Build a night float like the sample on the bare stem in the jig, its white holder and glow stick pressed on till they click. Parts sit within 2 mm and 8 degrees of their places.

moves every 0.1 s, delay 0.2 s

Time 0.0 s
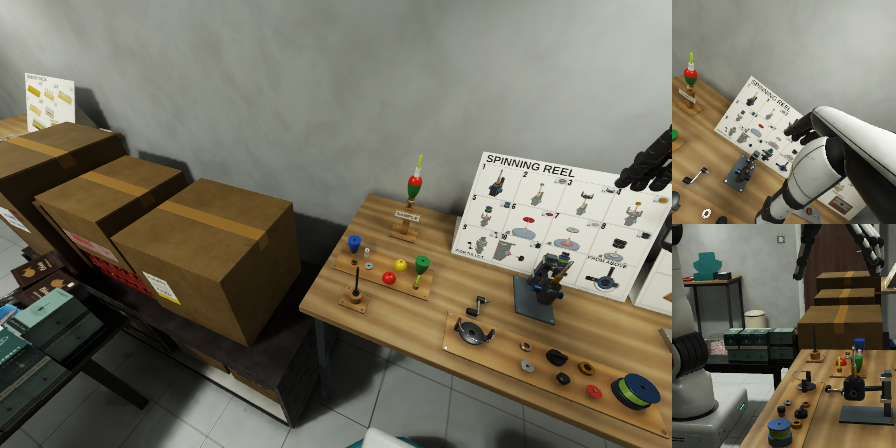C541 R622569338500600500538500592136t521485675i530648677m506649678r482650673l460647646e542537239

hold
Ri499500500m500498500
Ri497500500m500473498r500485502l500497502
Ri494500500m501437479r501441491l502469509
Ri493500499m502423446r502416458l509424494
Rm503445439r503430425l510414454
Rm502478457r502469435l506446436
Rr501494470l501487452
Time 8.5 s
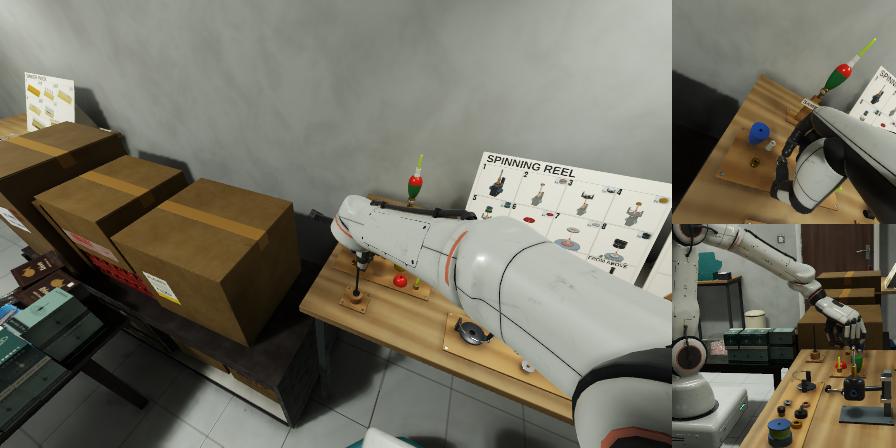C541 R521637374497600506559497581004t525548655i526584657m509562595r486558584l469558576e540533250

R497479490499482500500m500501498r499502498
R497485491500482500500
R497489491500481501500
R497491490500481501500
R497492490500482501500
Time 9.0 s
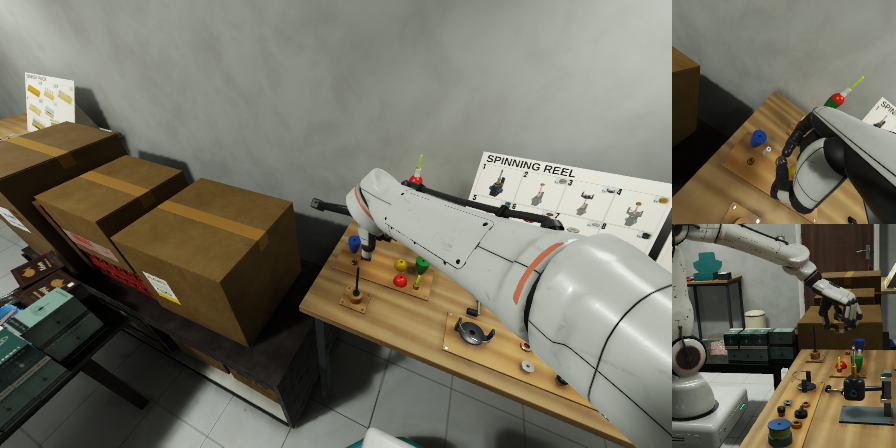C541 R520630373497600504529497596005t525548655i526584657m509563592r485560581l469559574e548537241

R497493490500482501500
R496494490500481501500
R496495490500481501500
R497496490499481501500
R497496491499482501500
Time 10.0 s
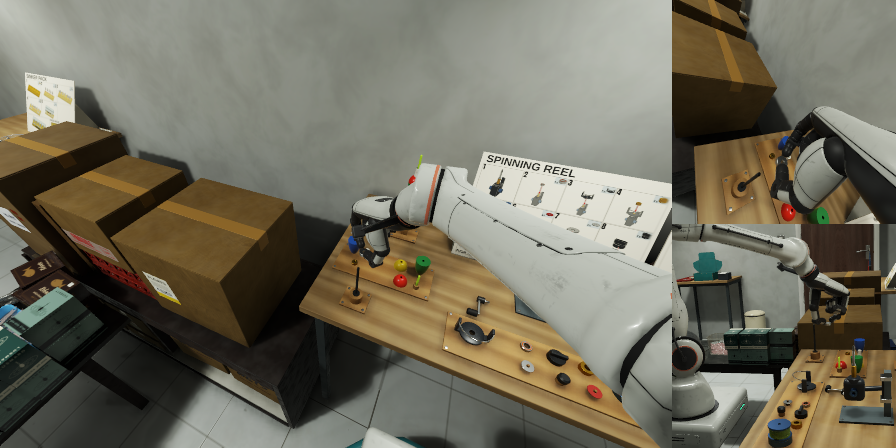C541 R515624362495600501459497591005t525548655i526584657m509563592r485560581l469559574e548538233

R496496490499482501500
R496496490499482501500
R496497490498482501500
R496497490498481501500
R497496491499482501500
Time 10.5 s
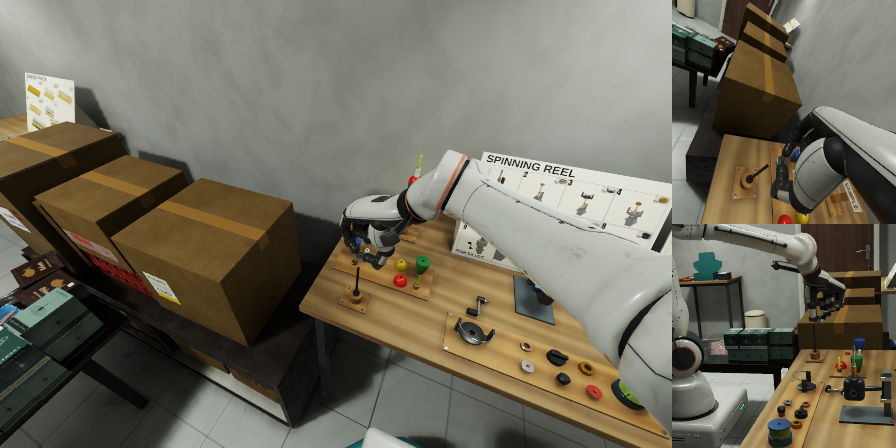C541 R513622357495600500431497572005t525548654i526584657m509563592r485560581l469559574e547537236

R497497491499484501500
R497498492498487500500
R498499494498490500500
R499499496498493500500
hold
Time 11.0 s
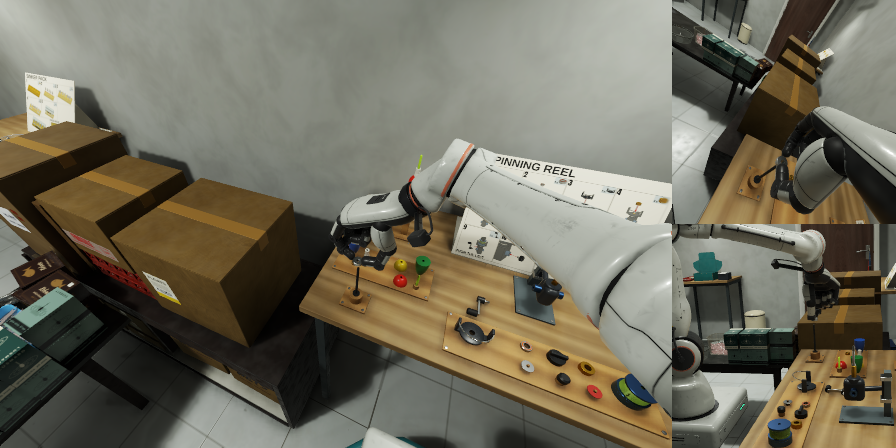C541 R511620353496600498412497548005t525548654i526584657m509563592r485560581l469559574e547537241

R500499498499499501500
hold
hold
R501500500
R502502500
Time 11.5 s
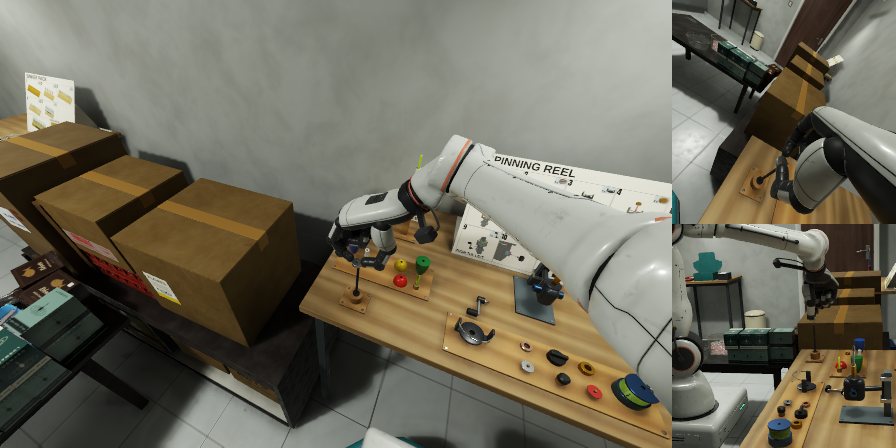C541 R510620352495600496410497544005t525548654i526584657m509563592r485560581l469559574e547537242

R503504500501500499500
R503505500
R502504500501500499500
R501504499
R501503499
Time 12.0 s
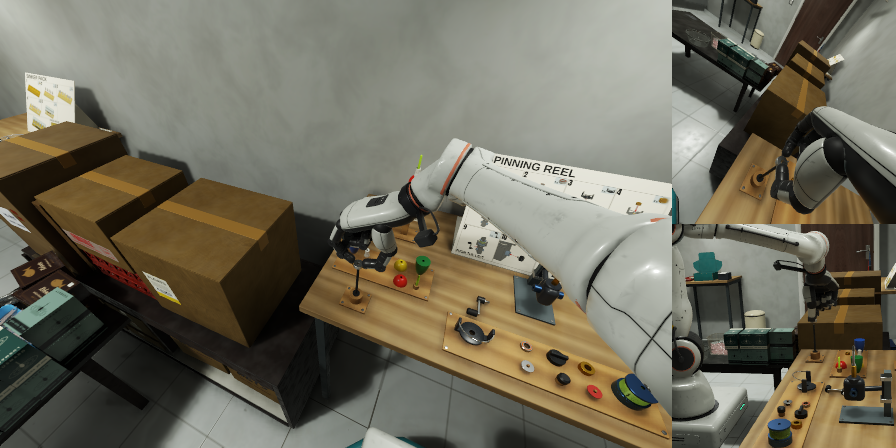C541 R511622352496600497410498544005t525548654i526584657m509563592r485560581l469559574e547537243

R501503499
R501504500
R500504500
R500504499
R501503499
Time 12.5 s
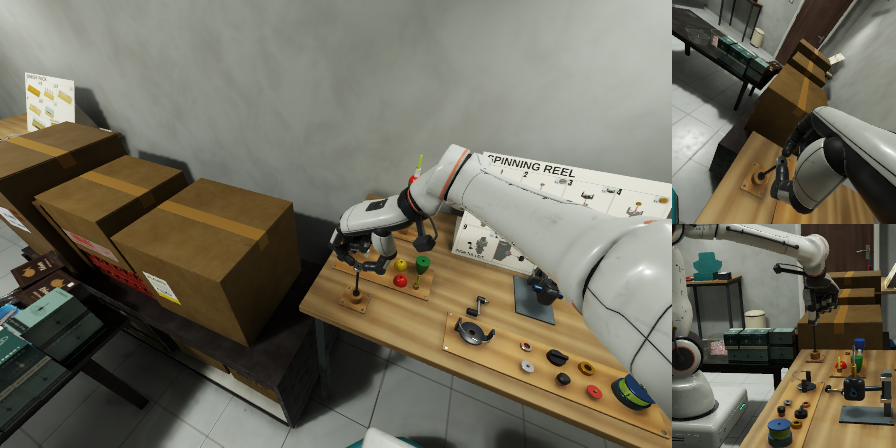C541 R511625353497600497410498544005t525548654i526584657m509563592r485560581l469559574e547537243

R501502499
hold
hold
hold
R501509499
R501519500
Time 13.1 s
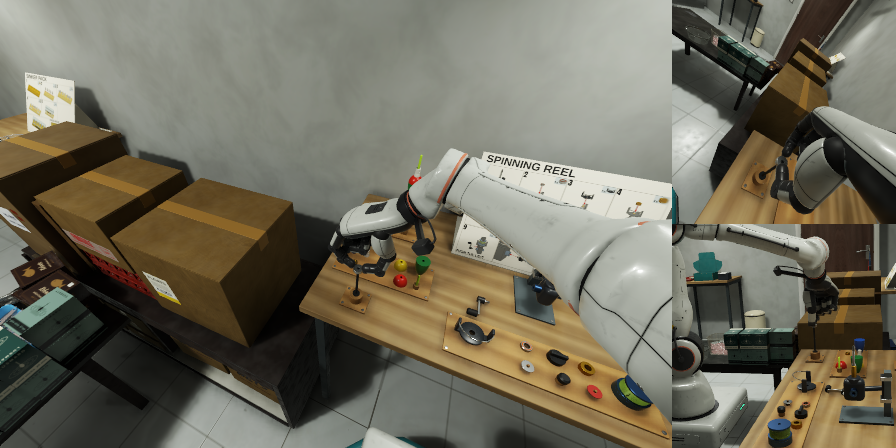C541 R511626352497600497410498544005t525548654i526584657m509563592r485560581l469559574e547537243

R500528500
R501531500
R501532499
R501528499
R500520499
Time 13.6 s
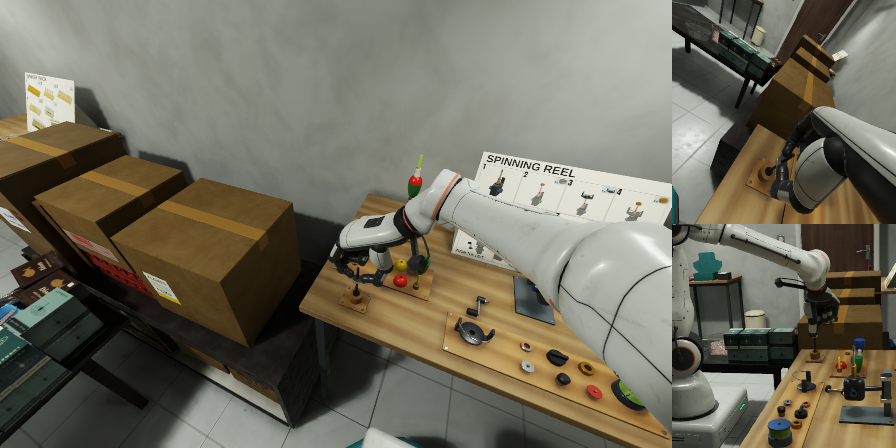C541 R511639352497600497410498544005t525548654i526584657m509563592r485560581l469559574e547537249

R500513499
R500505499
R501502499
R501500499501500501500
hold
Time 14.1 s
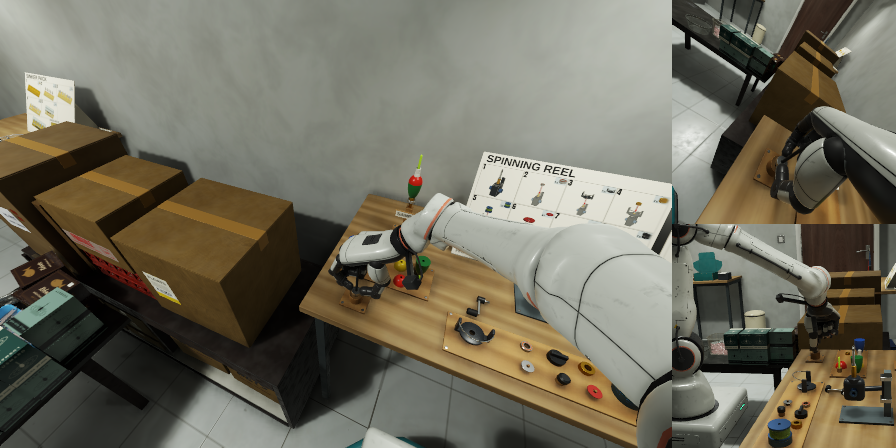C541 R511647352497600497410498544005t525548654i526584657m509563592r485560581l469559574e547538251

hold
hold
Rt500502500i500498499
R501498500t499500500i500499500
Rt500499500i500501500
R500497499t500498500i500502500
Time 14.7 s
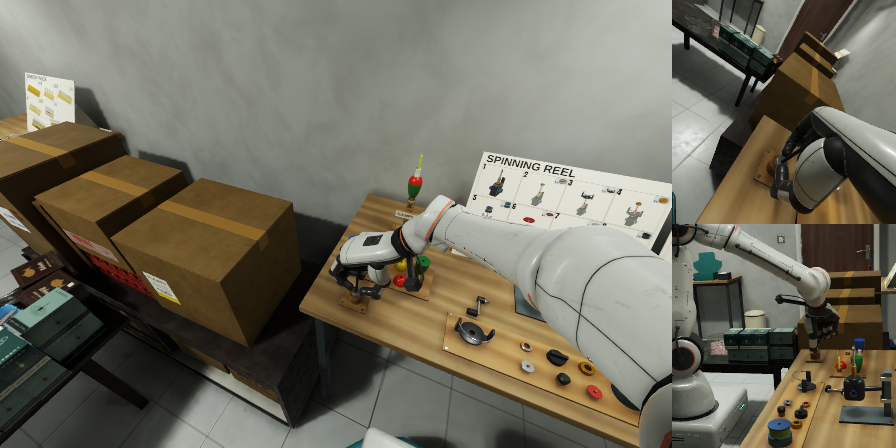C541 R511647352496600498410497544005t525547655i526584657m509563592r485560581l469559574e547537251

R500494499t501497500i500503500
R501491500t500492500i499508500m500499506r500498505l500499502
R504491507499498498500t499488500i498513500m500500509r500498506l501496505
R506492515499495497500t497485506i497516505m500500509r500499504l501498504
R509493524499491495500t495485514i497517515m500500507r500500503
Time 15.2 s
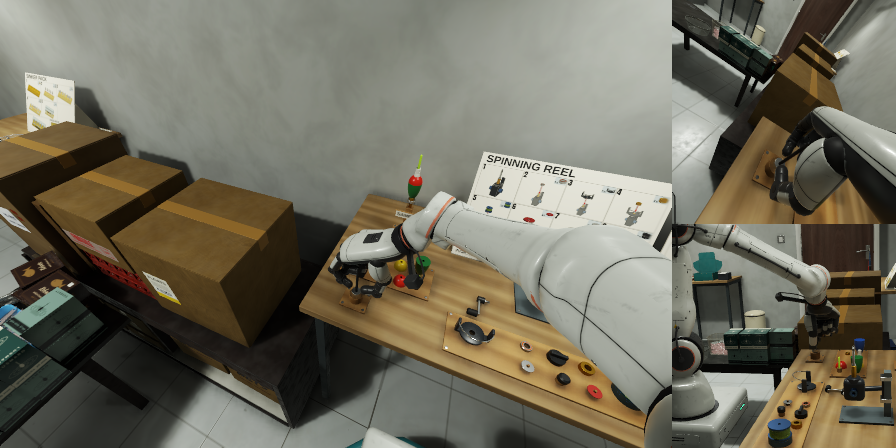C541 R512645353496600498410497544013t525542655i525590657m509562595r485558584l469558575e547537251

R513493531499489494500t498486519i498515520m500499505r500500503l501500502
R515493536499487493500t501490515l500500502
R515494538499486492500t502495508r500500503l500500502
R513494535499488493500t500499502r500500503l500500502
R512495529500490494500r500500503l501500502
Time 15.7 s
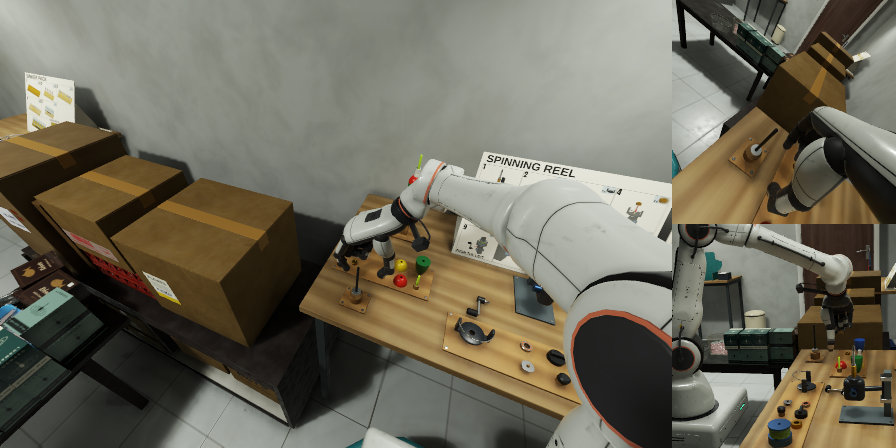C541 R518641369508600496403508525047t522519676i521614678m509561605r486558589l469556580e547542272

R509495521501492495500t500499500r500500503l501500502
R506496514501494496500t500499500r500499502l501500502
R503498507l500500502
hold
R501499499
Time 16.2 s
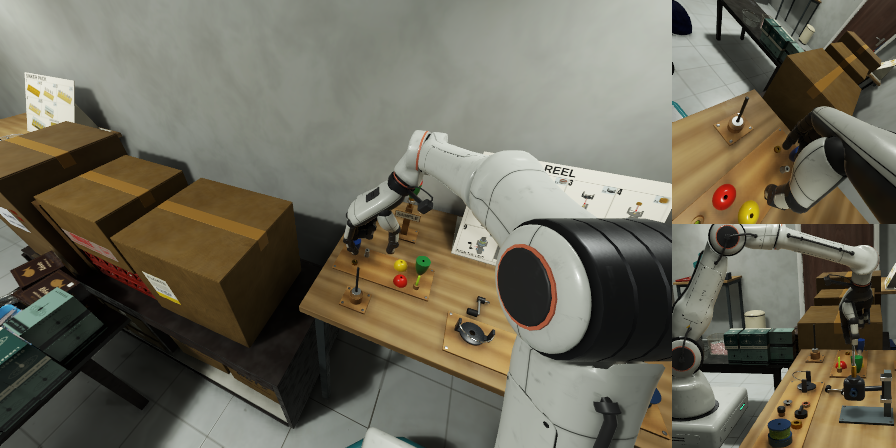C541 R523634379517598498402517512048t522519677i521614678m509561605r486557594l470556583e544542281

Rl501499501
R501500498
R500504495
R500509493
R500511495
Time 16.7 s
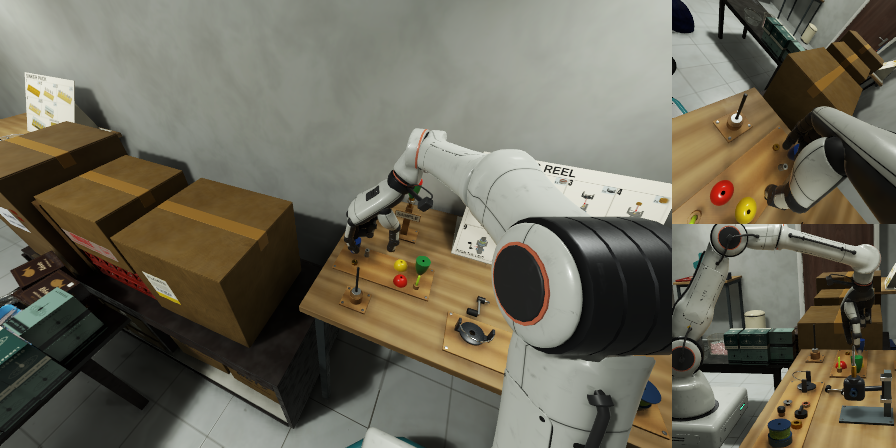C541 R523635379517598498402517512047t521519677i521614678m509561605r486557594l470555585e544542280

R501512498
R501510499
R501507499
R502502497
R504500494
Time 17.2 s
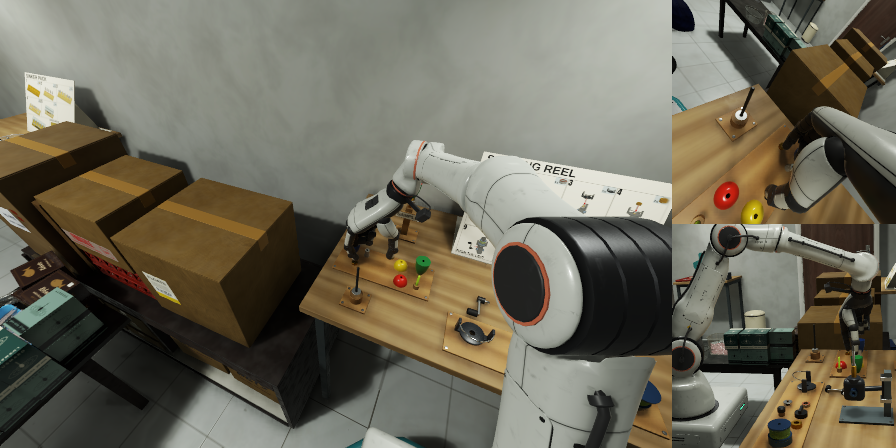C541 R523641378517598498402518512047t521519677i521614678m509561605r486557594l470555585e544542281

R507500492
R509500491
R510500491
R510500490
R509500490
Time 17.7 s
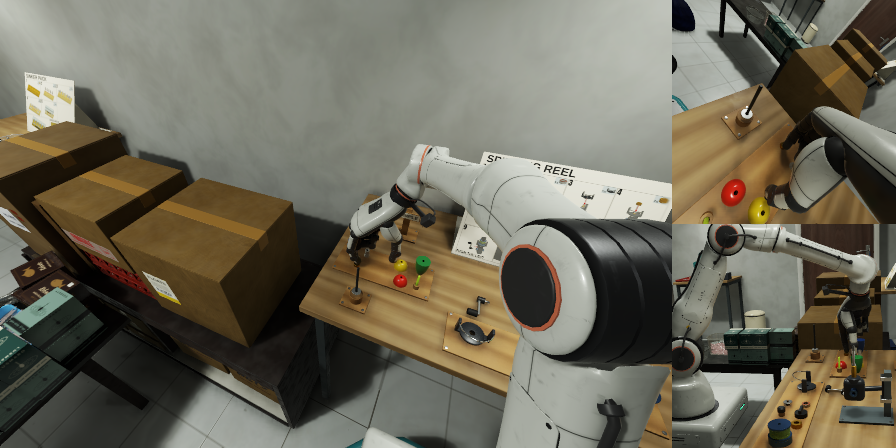C541 R526641375517599498402517512048t521519677i521614678m509561605r486557594l470555585e544541278

R509500490
R509500491
R509500491
R507500492
R505500494
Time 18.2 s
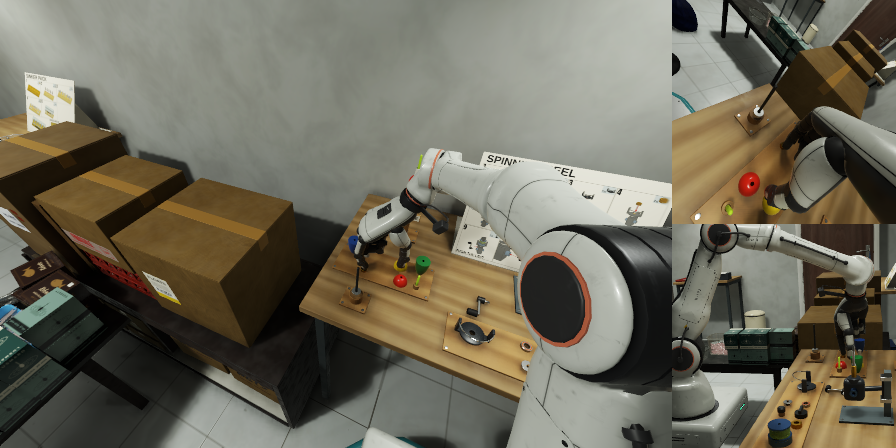C541 R530641370517599498402517512048t521519677i521614678m509561605r486557594l470555585e545539274

R503498496
R502496498
R501493499
R501491499
R500493499
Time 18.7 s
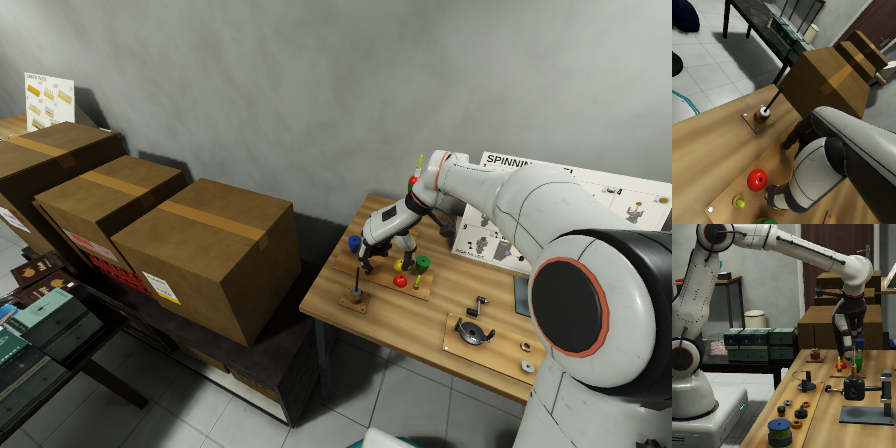C541 R532640368517599498402517512047t521519677i521614678m509561605r486557594l470555585e546538273

hold
hold
hold
Rt501504496i500494491
R499500500500502501500t501509488i501489481
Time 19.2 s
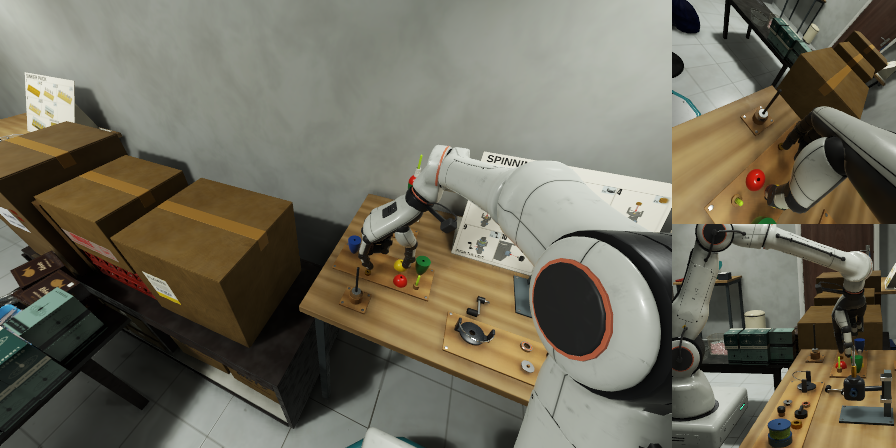C541 R532638368517598498402517512047t521519677i521614678m509561605r486557594l470555585e546538272

R498501500501504502500t502512479i502489480
R498501500501505502500t500505486i502491488
R496501501500507503500t500502492i502490496
R495501502501508504500t500505496i501490499
R495502501501509504500t502512497i501495500
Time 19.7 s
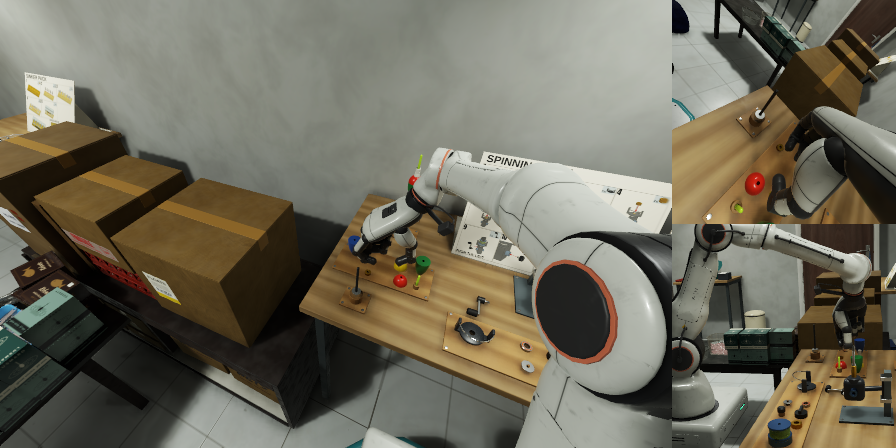C541 R530639369514599497403514520027t523530658i524597657m509561605r486557594l470555585e546538272

R494501501501509504500i500495500
R494501502501509505500i500497500
R494502502501510505500t500501500
R494502502501510505500t500501500
R493502501501510504500t500502500
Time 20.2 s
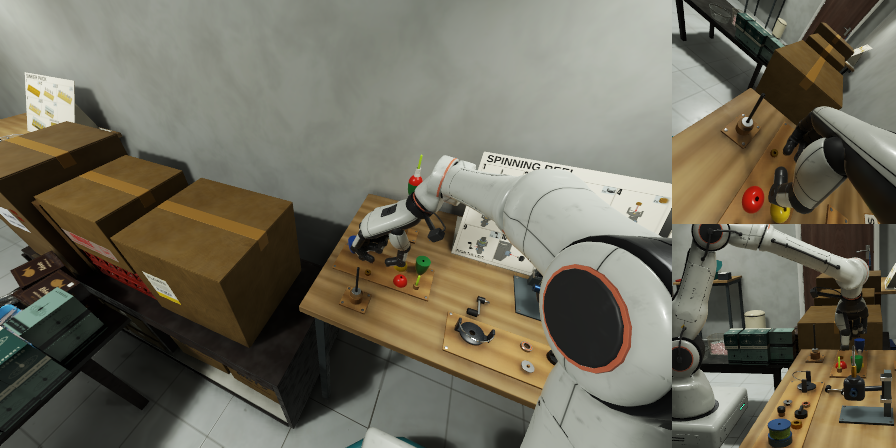C541 R526641371505600496407506537012t525542655i525589657m509561605r486557594l470555585e546537270

R494502501501509504500t500500499i500498499l500500499
R495501501501508504500t500504498i501494498m500500498r500501497l500501497
R496501501501507503500t500501500i500499500m500500501r500500499l500501500
R497502500501506503500t500504499i500497499m500501498r500500498l501500499
R497502499501504502500t500500501i500503501m500501502r500500502l501500502
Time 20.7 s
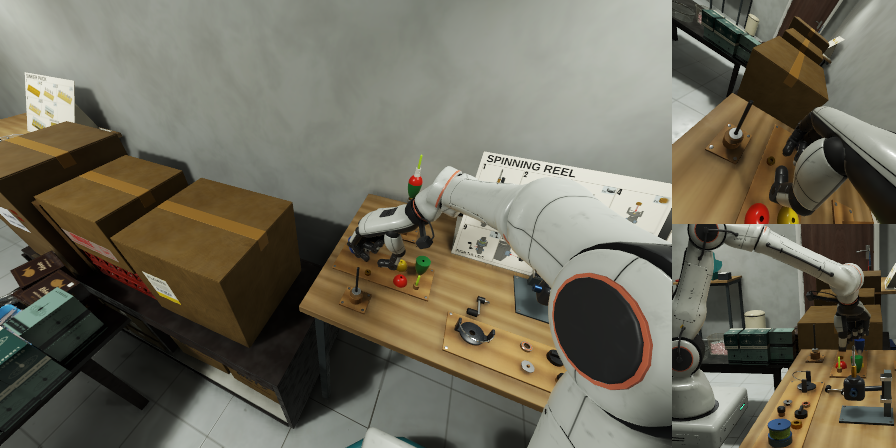C541 R523642372498600496415500552007t525545654i525586656m509561604r486557592l470556583e546536267

R499501500501502501500
R499501499l500500501
R500500499
hold
hold
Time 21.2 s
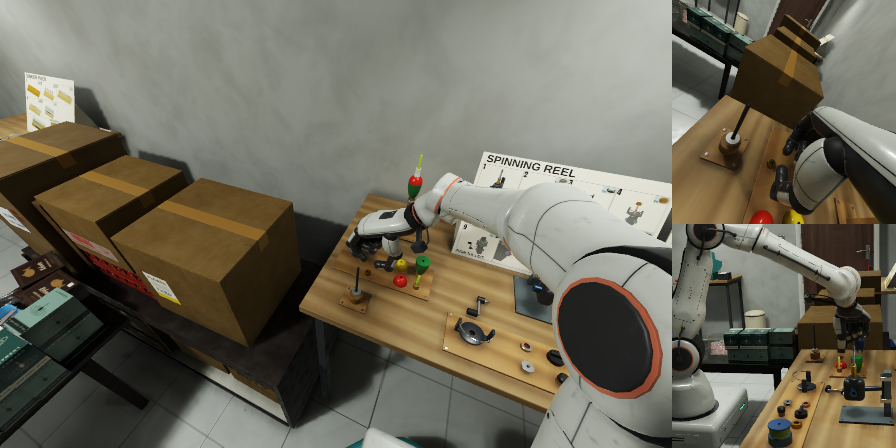C541 R522643372496600497417498555009t525545655i525589656m509562605r486557594l470556585e546536266

R498501495500501501500
R496504492
R497508493
R499510497
R500510499
R501509499
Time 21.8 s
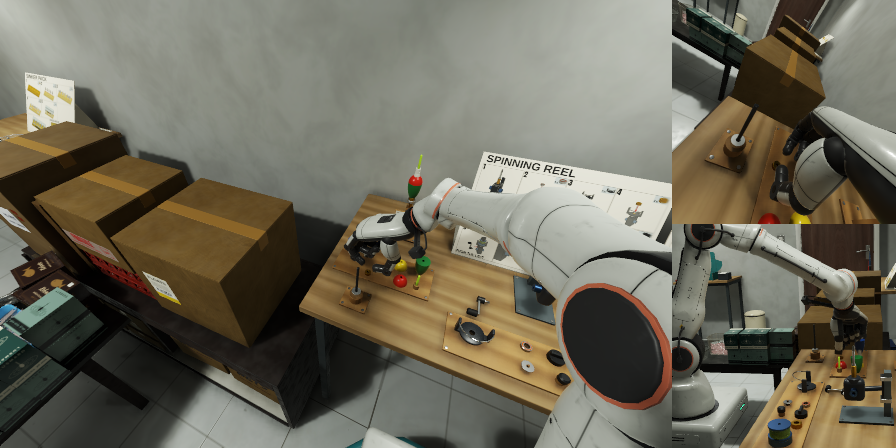C541 R520646370495600497417497556009t525545655i525589656m509562605r486557594l470556585e545536266

R501506499
R501503500
hold
hold
hold
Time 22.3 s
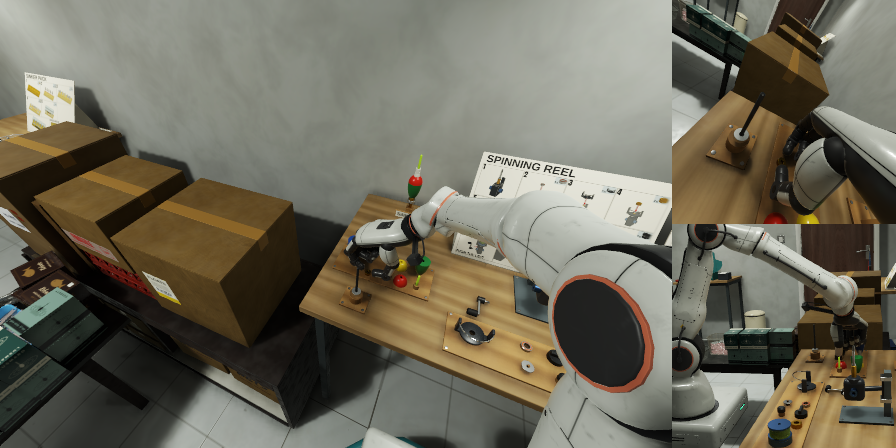C541 R520650371495600497417497556009t525545655i525589656m509562605r486557594l470556585e545537268

Rt500506500i500495500
hold
Ri500495500
Rt500502500i501495500
Rt500502500i501495500
Rt500502500i501495500
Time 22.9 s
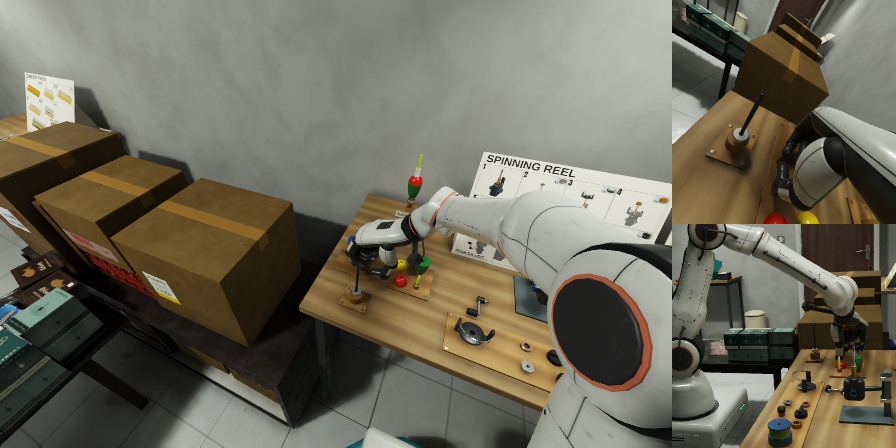C541 R520650371495600497417497556000t525551655i526583657m509562605r486557594l470556585e545537268

Rt500500499i500499499r500500499
Rt500502498i500497498m500500496r500500496l500500497
R500498498m500499495l501500496
R500494499t500504498i500496498r500500496l501501496
R500488499i500497499m500500495r500500496l501501496
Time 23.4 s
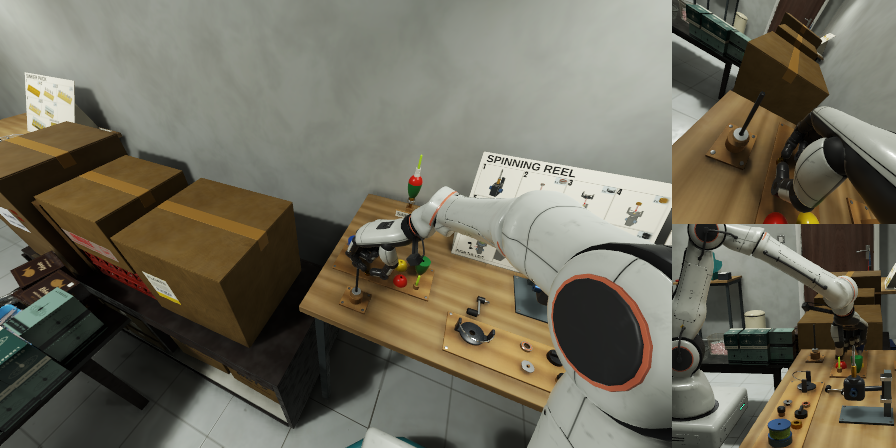C541 R520649370495600497417497556000t525550655i526581657m509562602r486557591l470556582e545536267

R500482498500499500500t500503499i500498499m500500495r500500496
R499475495500497500500r500501497l500501497
R497468492500495500500m500501498r500502498
R494463486500491500500m500501500
R491460479500486500500
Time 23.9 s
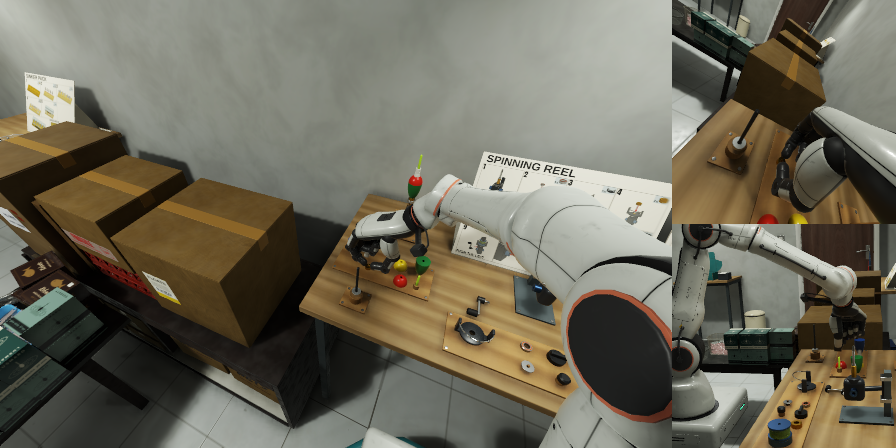C541 R519639369495600497415497552000t524551655i526581657m509562596r486558586l470558577e545535262

R488461474499483500500i501497499
R487464472499482500500m500500499
R488469473498483500500t501504498i501496498r499501499l500500499
R490476477498485500500m500500497r499501498l500500498
R492485482498488500500m500501497r500501497
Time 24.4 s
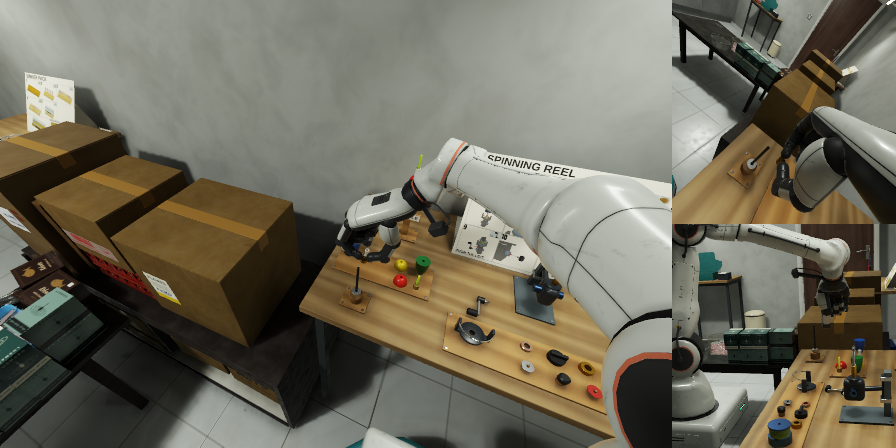C541 R513619356496600497403497526000t524551655i526581657m509562595r486559585l469558577e543533253

R494494487498491501500l501501498
R496500492498495501500r500501498
hold
R500500498499499500500
Rt500503499i500497499m500499501r500499501l500499501
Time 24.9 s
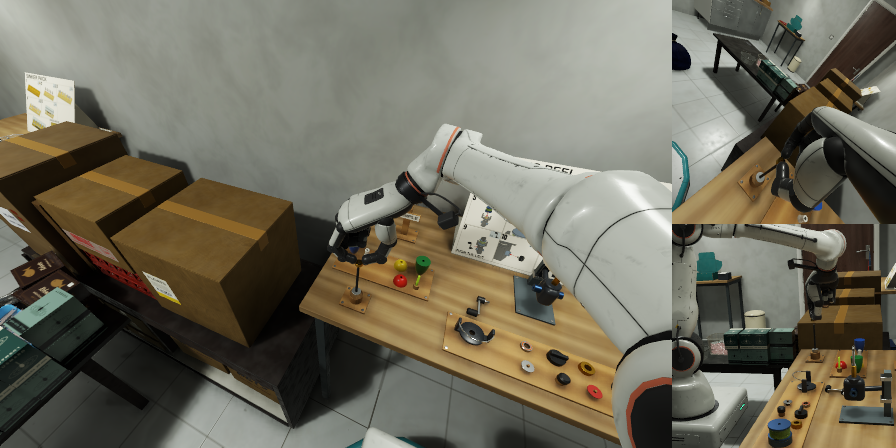C541 R511621352497600496401497510000t525551655i526581657m509563592r486560582l470559574e547538255

Rm500499502r500499502l500499502
R501500500m500499503r500499503l501499503
R500503501
R500504501
R500504500
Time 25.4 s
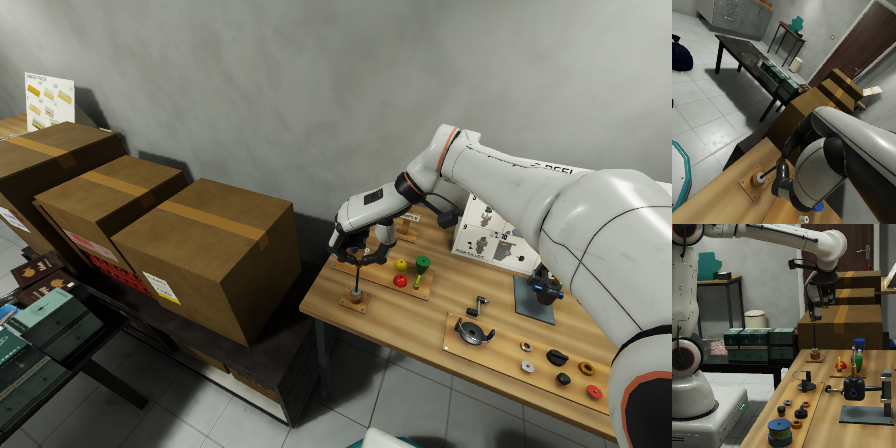C541 R511622353497600495400497509000t525551655i526581657m509562595r486559585l470557577e547538256

R501504500
R501504499
R501503499
R501503499
R501504499
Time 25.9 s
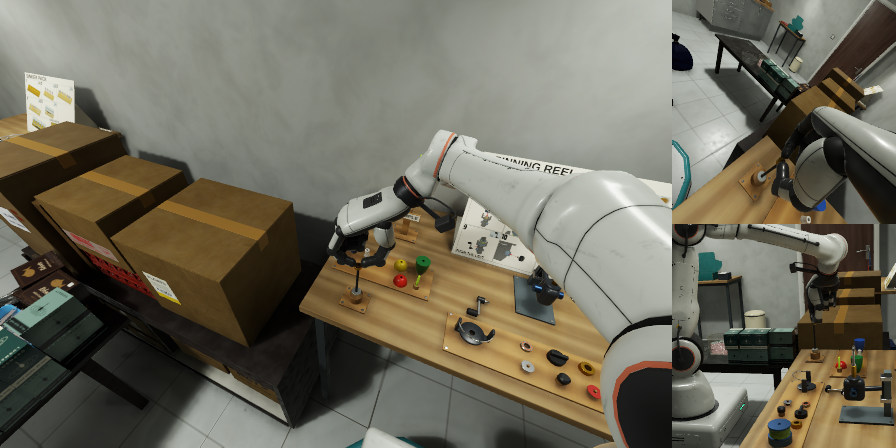C541 R510619351497600495401497511000t525551655i526581657m509562595r486559585l470557577e543533254

R501504499
R501502499
hold
hold
R500508500501500500500
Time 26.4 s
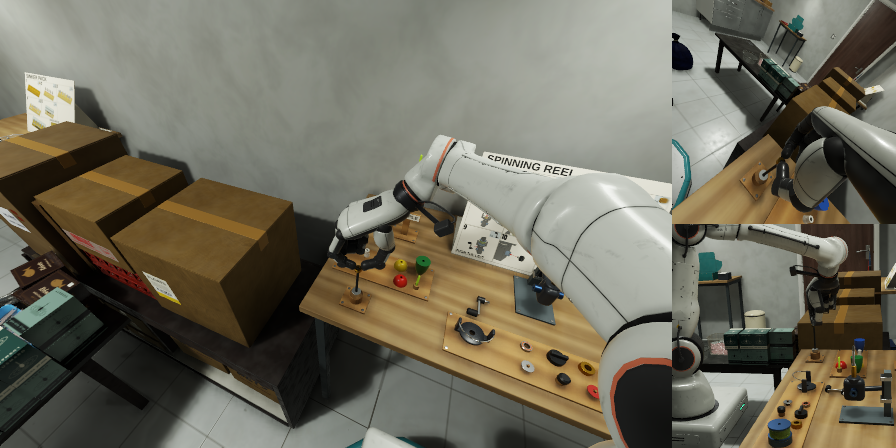C541 R510621351497600495401497511000t525551655i526581657m509562595r486559585l470557577e543533254

R500517500
R500525499
R501529499
R501529499
R501526499
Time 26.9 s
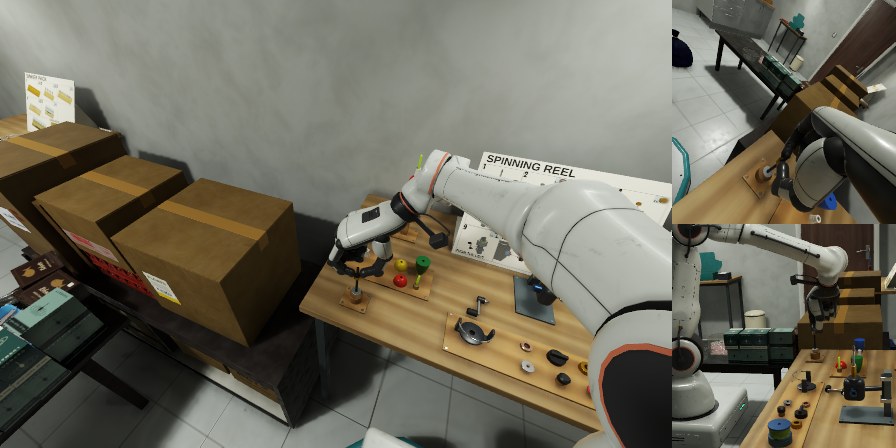C541 R511636353497600495400497509000t525551655i526581657m509562595r486559585l470557577e547539260

R500518499i501496498m500500501
R500511499
R501505499t500504499i501495498m500501499r500500499l500500499
Rt500503499i500497498
Rm499500500l501500500
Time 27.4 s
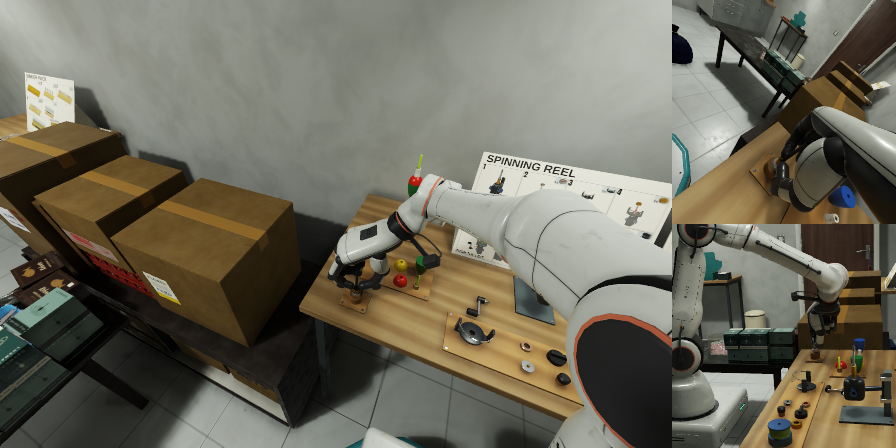C541 R510641351497600495401497511000t525551655i526581657m509562596r486559585l470557577e543535261

Rr500500501l501500501
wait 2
Rt500501499i500498499
R500498499t500499500i500499500r500500499
Ri500501500
R501497499t500498500i500502500
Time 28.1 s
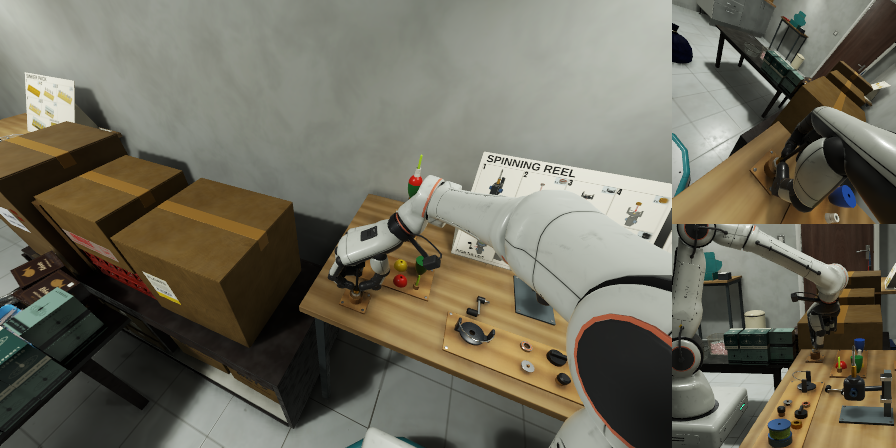C541 R510641351497600496401497512000t524550655i526581657m509562596r486559586l470557577e543535260

R501494499t500496500i499506500m500500502r500499502l500499501
R501489499t500491500i499510500m500499505r500498504l500498503
R500482499t499487500i498514499m500500507r500497505l500499505
R501476499t499487499i498513499m500500506r500498504l501499505
R501467500r500500503l501500502
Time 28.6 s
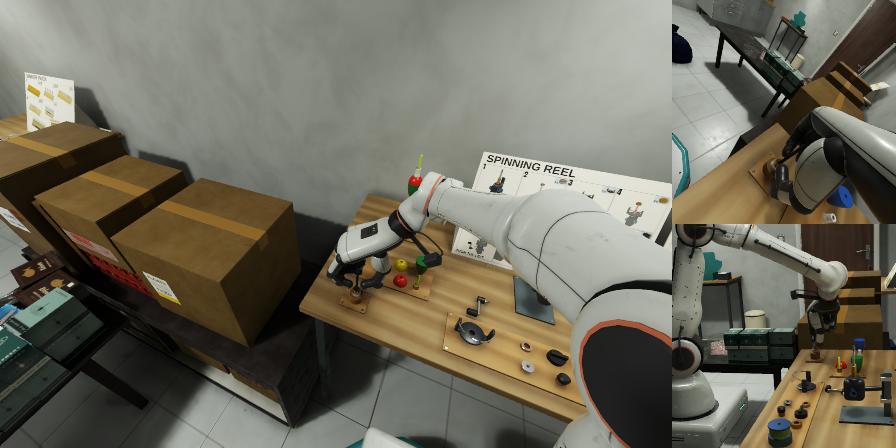C541 R510637351497600496401497512010t524544655i525589657m509561599r486557588l469556579e543534258

R504461501t500496500m500500503r500501502l500500502
R516466507r500501502l500500502
R530478513r499501502
R538497518
R542511521
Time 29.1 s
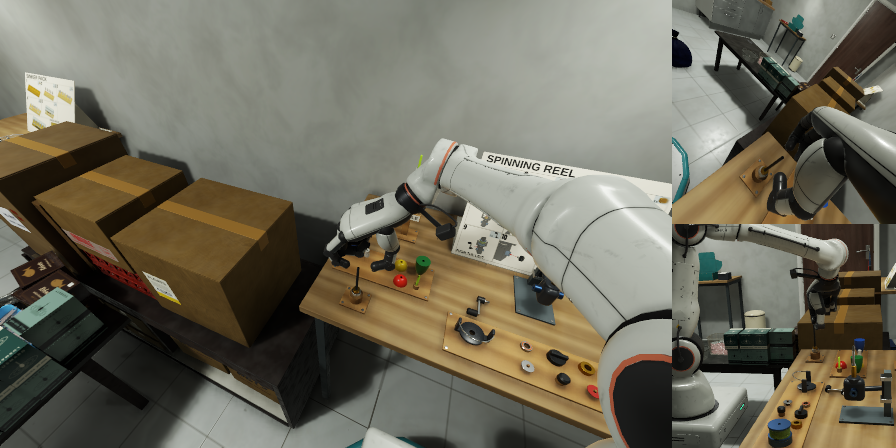C541 R516625355497600497400497509027t524533655i523600656m509562605r486557593l470555584e548539259

R543519521499500500500
R543520520
R542519520
R542519520
R537517518
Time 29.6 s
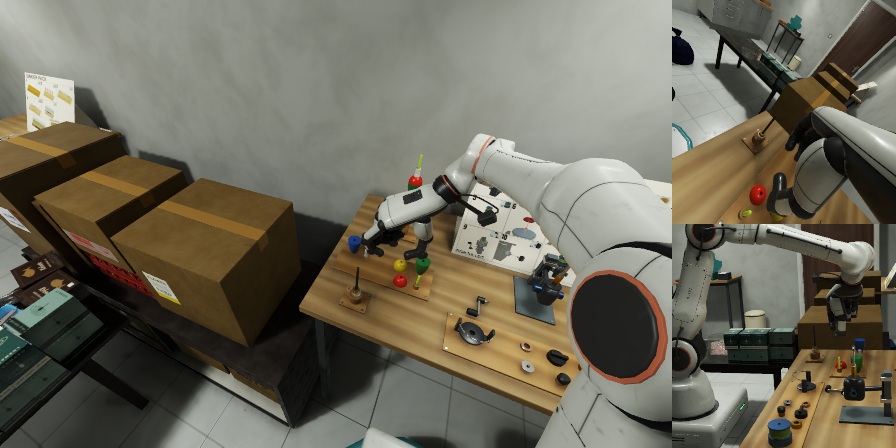C541 R537627364496600496401496511027t524532655i523600656m509562605r486557594l470555585e551538272

R531514514
R523511510500500499500
R516507507
R509504504
hold
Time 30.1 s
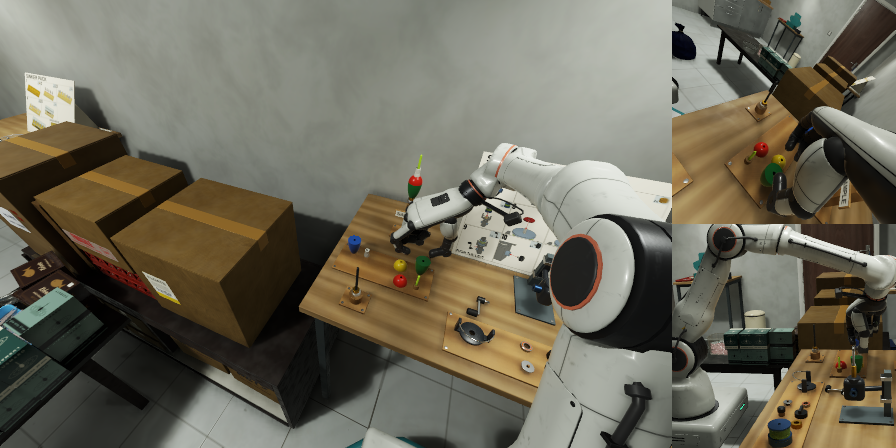C541 R554635372495600495401496512027t524532655i523600656m509562605r486557594l470555585e558544282

hold
hold
hold
R501502494
R502505490
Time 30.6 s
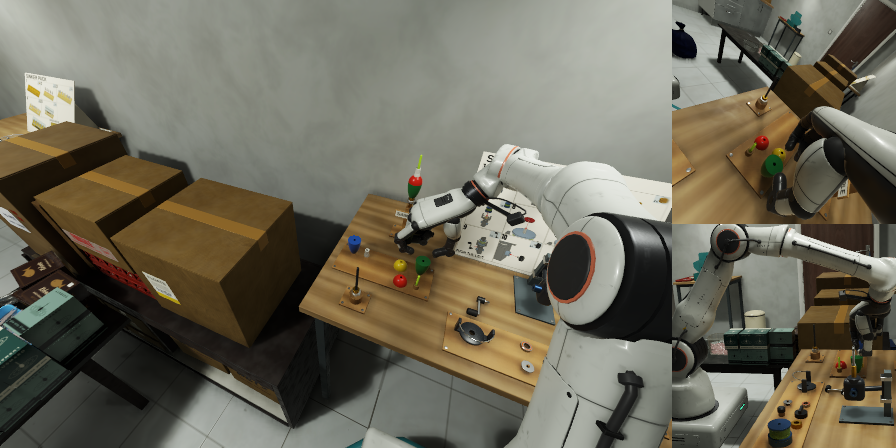C541 R555635372496600495401497512027t524532655i523600656m509562605r486557594l470555585e558545283

R502509492
R501512497
R500513499
R500510499
R500507499
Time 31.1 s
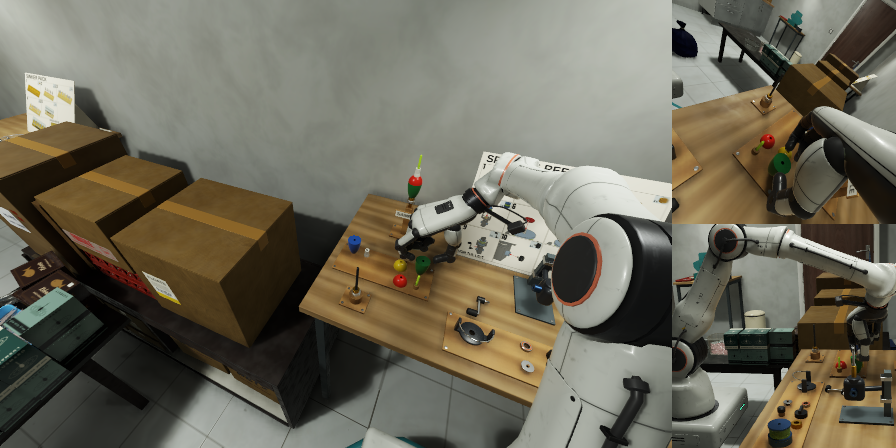C541 R556640370496600495401497512027t524532655i523600656m509562605r486557594l470555585e558544282

R500504499
hold
hold
R500499499
hold
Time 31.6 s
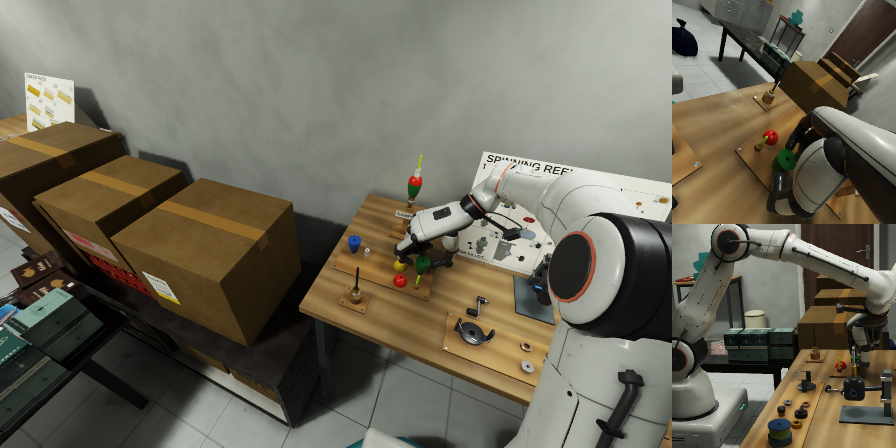C541 R556643370496600495401497512027t524532655i523600656m509562605r486557594l470555585e558545283

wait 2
Rt501507500i501496501
hold
Ri500495500
Rt500503500i500495500
Ri500495500
Rt499497500i500499500
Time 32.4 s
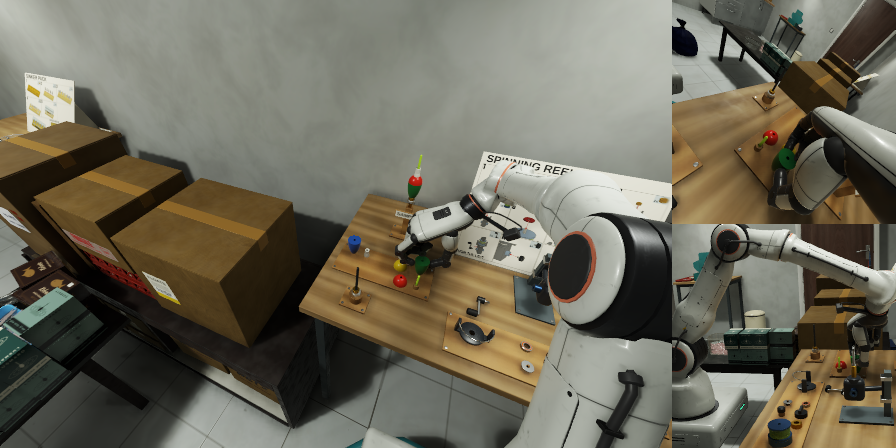C541 R556643370496600495401497512018t525539655i524595657m509562605r486557594l470555585e558545283

Rt500499499i501498499m500500499r500500499l501500499
Rt500503498i501496498m500500496r500500496l501500496
Rt501507498i501493497m500500495
Rm500500495r500500496l501501496
R500497499m500500495r500500496l501501496
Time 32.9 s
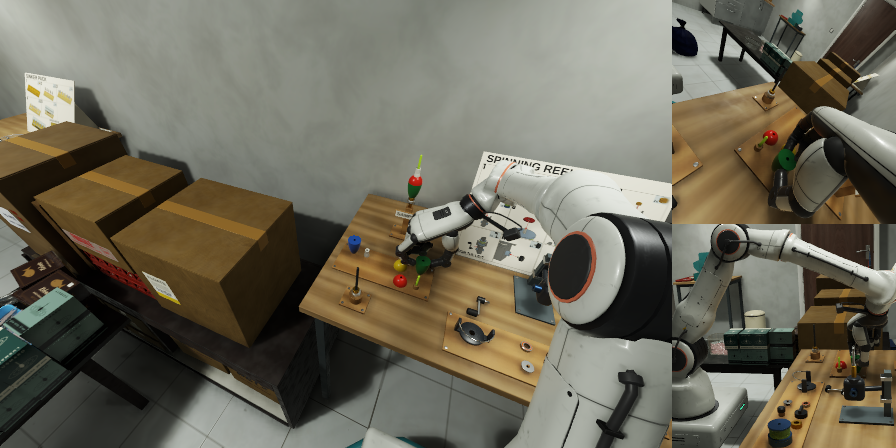C541 R556643370496600495401497512017t524539654i525592656m509562602r486557590l470556582e558545283

R500494499m500500496r500501496
R500489499m500500496r500501496l500501497
R500484499m500500496r500501496l500501497
R498477497m500500496r500501496l500501497
R492471495m500500496r500501496l500501497
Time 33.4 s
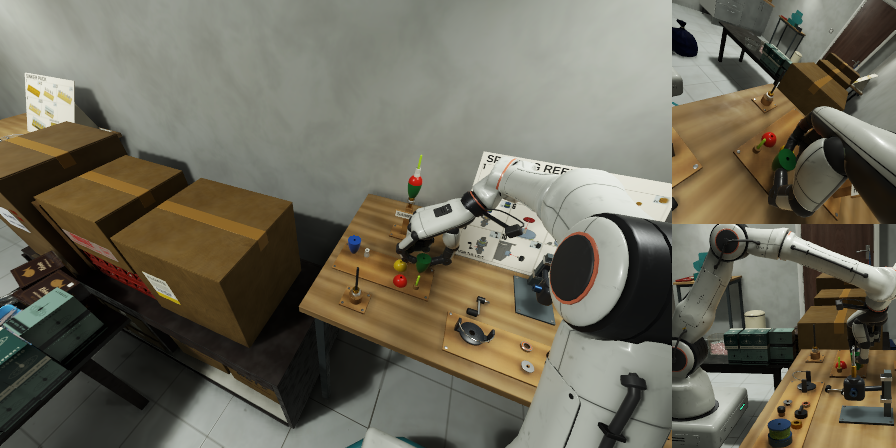C541 R556639370496600495401497512016t524539654i524592656m509562595r486558584l470557576e558544282

R483470491m500501497l500501497
R471473486m500501497r499502498l500501498
R463476482500500501500
R461477481m500501499r499502499
R462477481
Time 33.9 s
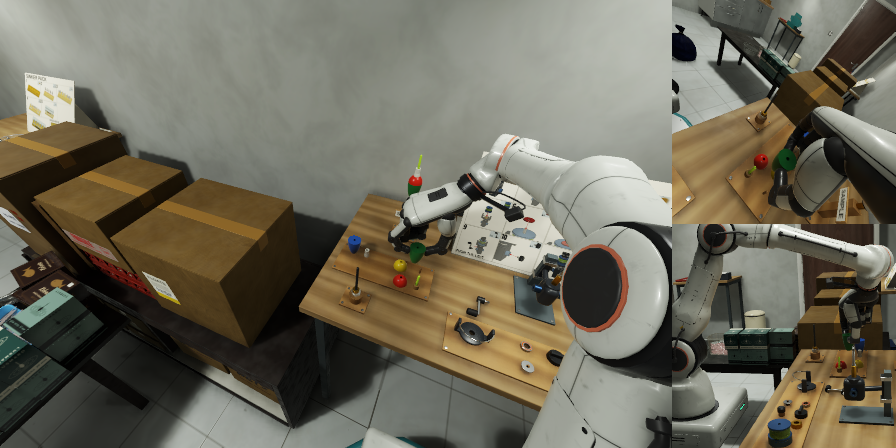C541 R543625365496600496401497512017t524539654i524592656m509563589r486560580l469559573e552538271

R461477481
R461478481
R461478481
R464480481
R468483484
